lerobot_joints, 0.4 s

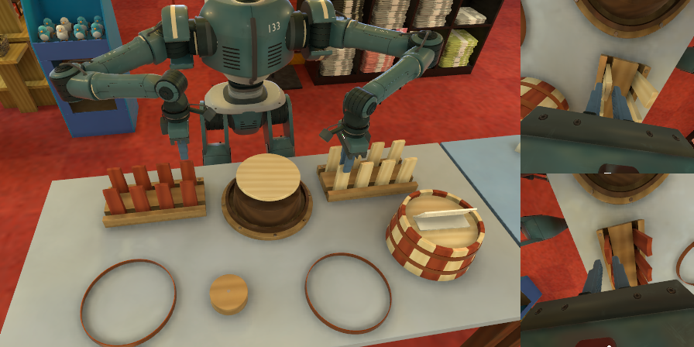R joints 78 61 -72 129 -90 99 -23, 346 -227 158, -1 1 -100, 100 -1 -1, 19. L joints 96 51 -101 110 -88 84 -32, 432 216 124, -1 0 -100, -100 1 1, 19. Torso joints 392. Base. Camera 1133 -154 830, -70 13 -70, 17 99 1
{"right_j1.pos": 77.9, "right_j2.pos": 61.5, "right_j3.pos": -72.3, "right_j4.pos": 129.2, "right_j5.pos": -89.6, "right_j6.pos": 99.0, "right_j7.pos": -22.6, "right_grip.pos": 17, "left_j1.pos": 96.3, "left_j2.pos": 51.1, "left_j3.pos": -100.5, "left_j4.pos": 109.8, "left_j5.pos": -88.0, "left_j6.pos": 83.7, "left_j7.pos": -32.3, "left_grip.pos": 17, "t1.pos": 391.7, "forward.pos": 0.0, "left.pos": 0.0, "turn_left.pos": 0.0}

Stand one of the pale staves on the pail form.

{"right_j1.pos": 77.9, "right_j2.pos": 61.5, "right_j3.pos": -72.3, "right_j4.pos": 129.2, "right_j5.pos": -89.6, "right_j6.pos": 99.0, "right_j7.pos": -22.6, "right_grip.pos": 17, "left_j1.pos": 96.3, "left_j2.pos": 51.1, "left_j3.pos": -100.5, "left_j4.pos": 109.8, "left_j5.pos": -88.0, "left_j6.pos": 83.7, "left_j7.pos": -32.3, "left_grip.pos": 0, "t1.pos": 391.7, "forward.pos": 0.1, "left.pos": -0.1, "turn_left.pos": 0.0}
